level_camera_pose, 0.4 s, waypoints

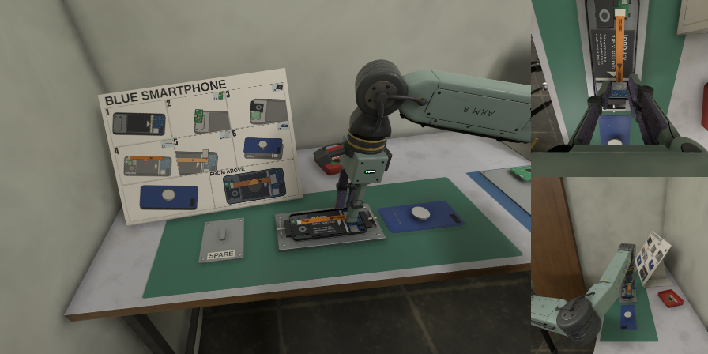R 130 401 406, -10 99 0, -6 0 100, 29. Camera 443, -6 60 80, 99 11 0
R532600352490599500494500600029

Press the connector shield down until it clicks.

R529600347489599499494500600029
